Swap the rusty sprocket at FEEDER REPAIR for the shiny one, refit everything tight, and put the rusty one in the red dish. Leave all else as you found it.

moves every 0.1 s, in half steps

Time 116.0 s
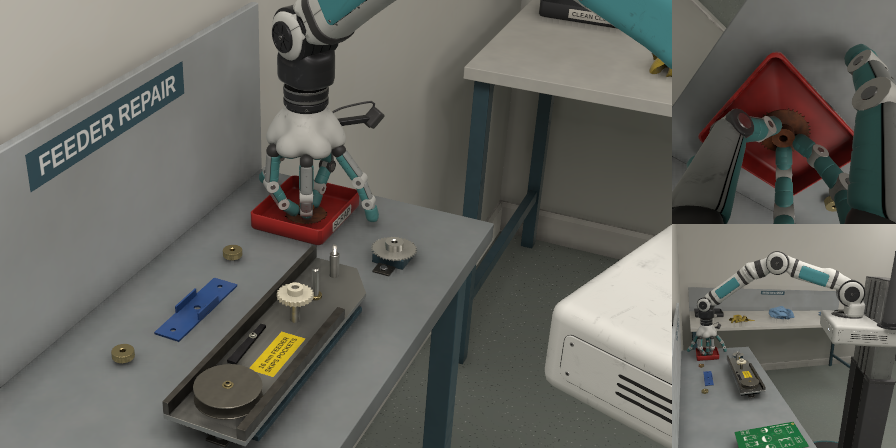C531 R493678568500600500445500416019t500482646i589471645m510514646r489514646l405469643e548561501

R503498500499502501500t500504498m497497498r503497498l498499499
Rt500499500m500499500r500499500l499500500
R503498500500502500500m500501500r500501500
Rt500499500m500501500r499501500
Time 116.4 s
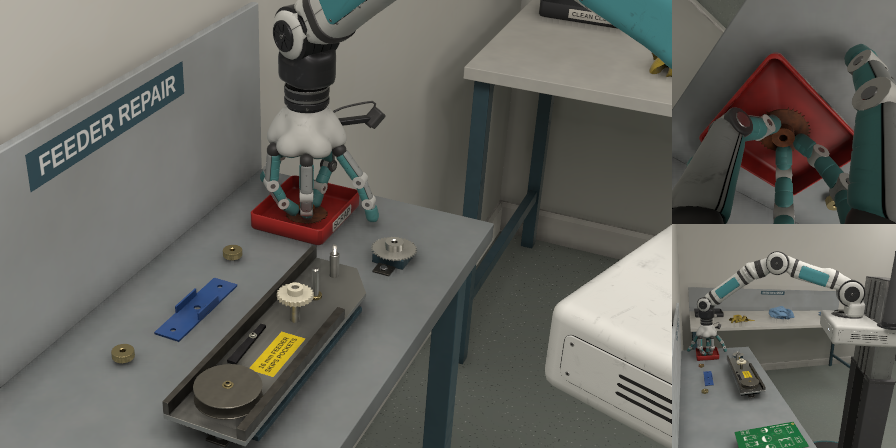C531 R493678568500600500444500417022t500481647i589471645m511515647r489515647l405469643e549561501

Rm501501500
R501498499t500499500i502500499m501502500r499501500l498499499
R501484499500498500500t500495500i504499498m503504500r497504500l496498497
R503468497t500495500m503505500
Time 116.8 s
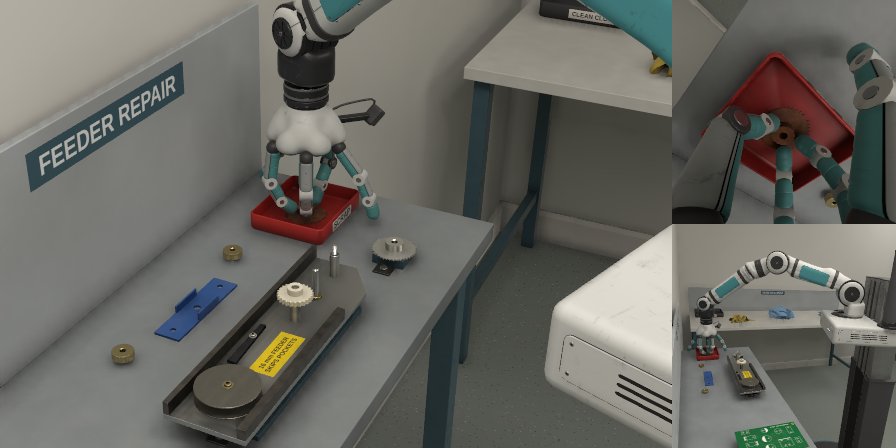C531 R493676568500600500445500417027t500478647i591470644m512517647r487517646l404469643e549560501

R506452497503506503500t500497500i508497496m502503500l493498495
R510442493507516507500i512496493r499501500l489497492
R523432478509524508500i513496492l489497492
R538430462509528511500i512496491l490497492
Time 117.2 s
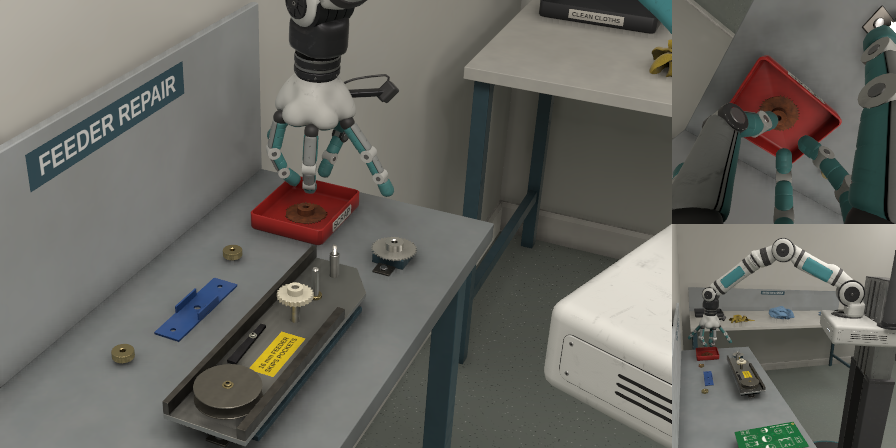C531 R496664565495600505434501425032t500476647i604466637m514519647r486519647l393465635e552547497

R553442446510532512500i510497492l493498494
R563458436510534512500
R568472430509534514500
R570482428509534514500
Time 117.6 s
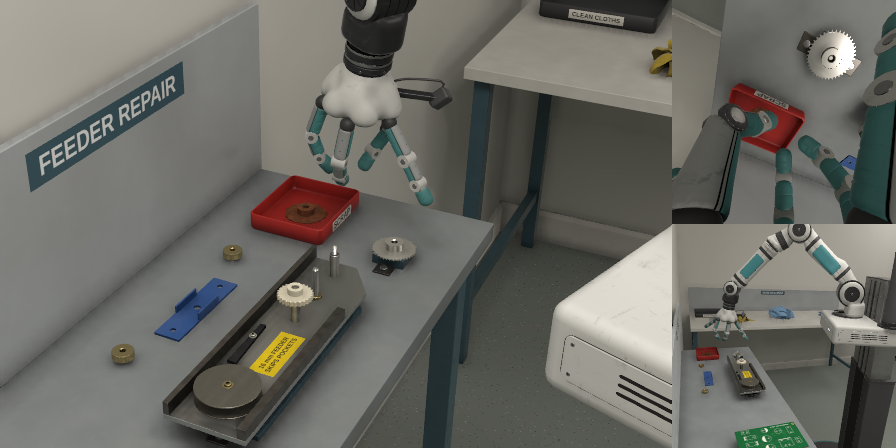C531 R510655551487598516417498444032t500476647i612464630m514519647r486519647l388464630e563525485

R567492431508534515500i501500499l499499499
R563496436506534517500
R553500446506532517500
R544500456506530517500
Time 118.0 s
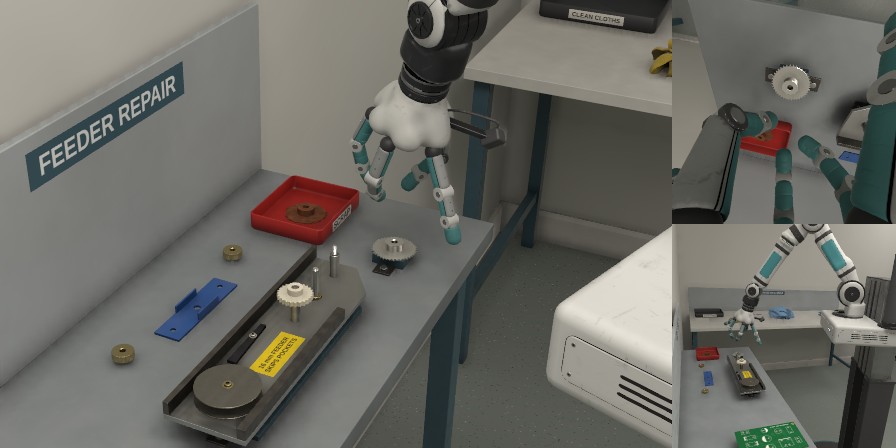C531 R522654539480595525406489466032t500476647i613464629m514519647r486519647l388463629e572514475

R532502469505528515500
R522502479503524514500
R511500488503514508500
hold
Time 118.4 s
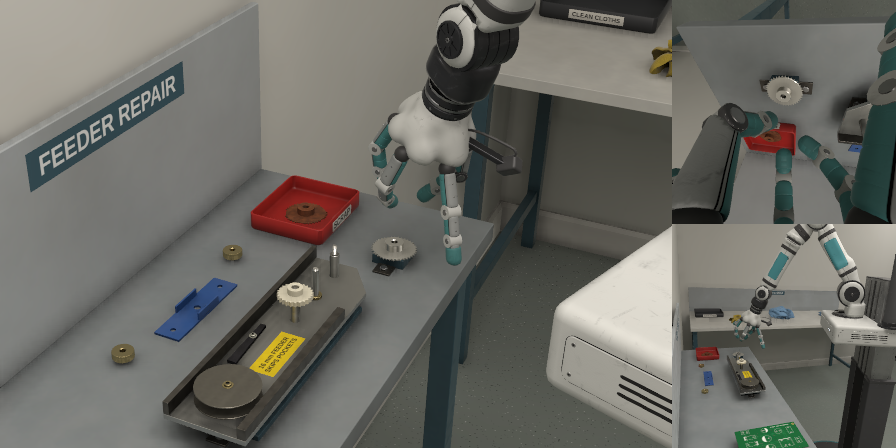C531 R525655535476592531404481480032t500476647i613464629m514519647r486519647l388463629e574512472

hold
R503500500
hold
hold
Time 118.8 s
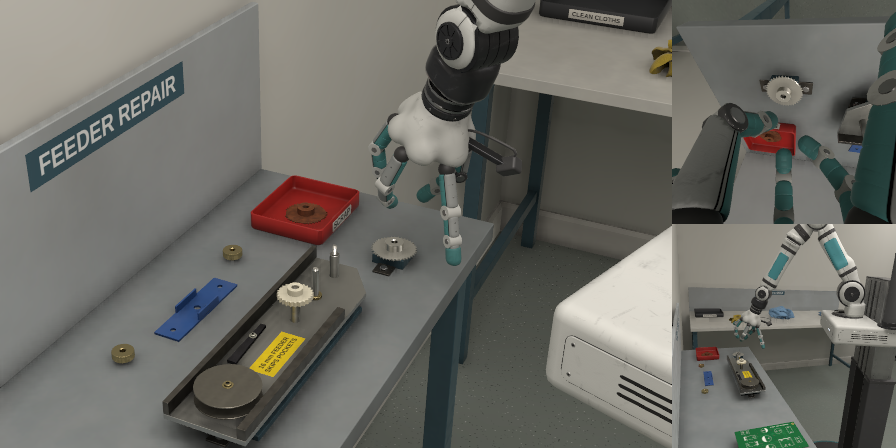C531 R525655535476592531404482480032t500476647i613464629m514519647r486519647l388463629e574512472

R499504507487514496500
R496512516473528491500
R492524526467534488500
R491536527467538486500
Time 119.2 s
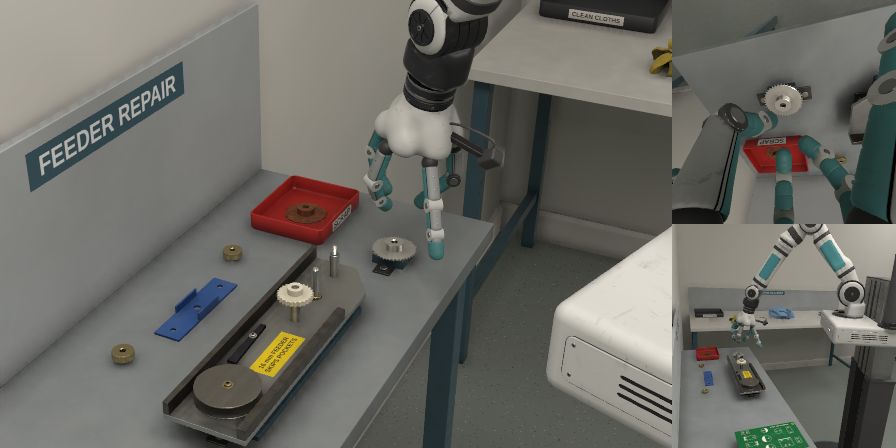C531 R524659539488598516401487503032t500476647i613464629m514519647r486519647l388463629e571516477

R492546523468538484500
R495552514473534485500
R500552506483522489500
R501548501491512495500
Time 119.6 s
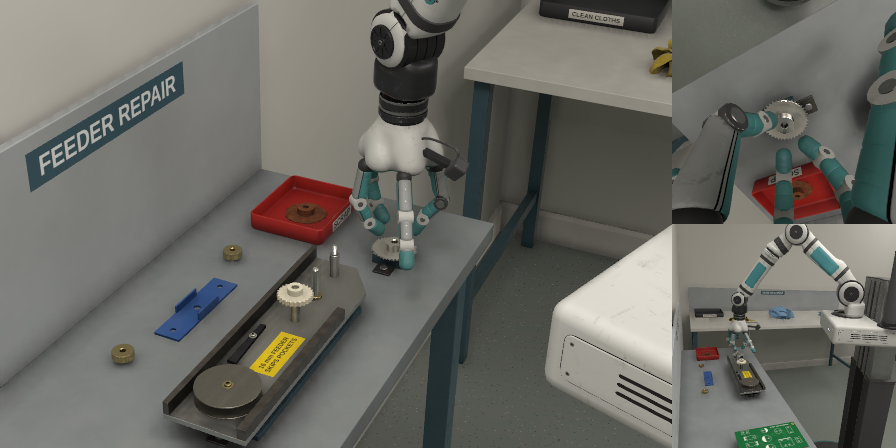C531 R523671541500600500403500525032t500476647i613464629m514519647r486519647l388463629e563528488

R503538500
R503526500
R501512499
R501502499
